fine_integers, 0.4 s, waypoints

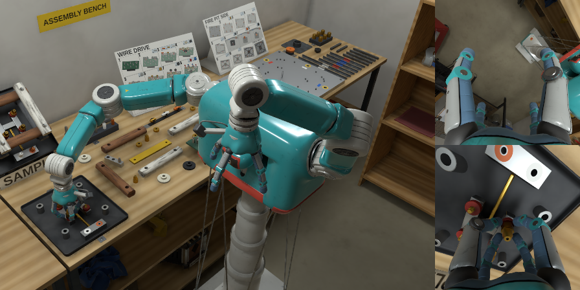R 546 -377 50, 0 0 -100, 97 -26 0, 28, tips 0 -21 123, 22 0 123, 0 21 123, -21 0 123. L 434 237 576, 0 0 -100, 0 -100 0, 126, tips 0 73 123, 73 0 123, 0 -73 123, -73 0 123. Base. Camera 1040 700 1240, -59 -52 -62, -69 72 6
54625,-37679,5041,24896,19148,-45,2825,0,-2073,12303,2153,0,12332,0,2093,12288,-2073,0,12264,43371,23673,57607,31395,10,76,12610,0,7272,12312,7280,0,12308,0,-7276,12310,-7277,0,12309,0,0,0

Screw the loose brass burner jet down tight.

54528,-37604,5089,24902,19138,-43,2219,0,-1573,12303,1653,0,12332,0,1693,12288,-1673,0,12264,43364,23671,57609,31395,10,71,12610,0,7273,12311,7281,0,12308,0,-7279,12308,-7280,0,12308,-1,0,2
